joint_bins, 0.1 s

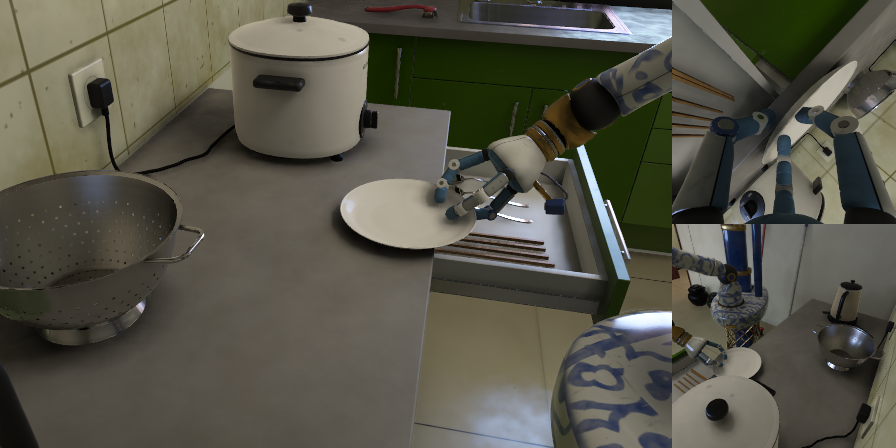R joints 50 60 47 103 18 42 -117, 527 79 798, 7 79 -61, 4 61 79, 30, tips 0 -19 147, 20 12 147, -22 13 146. Torso joints 452. Camera -154 509 1259, 80 -28 -53, -32 -95 2

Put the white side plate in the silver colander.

131 134 130 126 129 131 124 36 128 129 128 127 127 128 129 128 128 128
